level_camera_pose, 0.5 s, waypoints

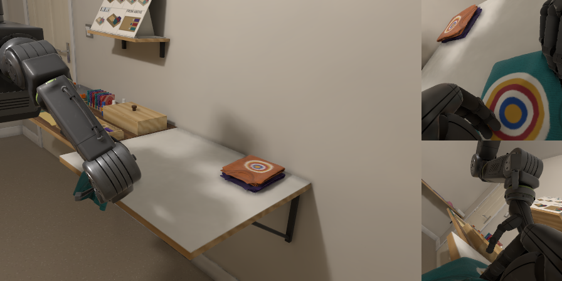R -359 564 1042, -31 74 59, -35 -67 66, 1, tips 12 29 106, 15 43 105, 3 42 107, -11 39 102, -24 40 92. L -382 544 1152, -6 100 -1, -98 -6 -19, 25, tips 13 -20 104, 18 -58 105, 4 -58 106, -10 -58 102, -23 -60 92. Base. Camera 1385, 2 35 94, 100 -7 0
R410641510469574559465433566001t500500500i500500500m500500500r500500500l500500500 L404636538494600499402494481025t500500500i500500500m500500500r500500500l500500500 B500500500

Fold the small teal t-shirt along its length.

R410641510469574559465433566000t503526489i502487496m501491495r500499500l500501500 L406642538490599498402490481025r500499500
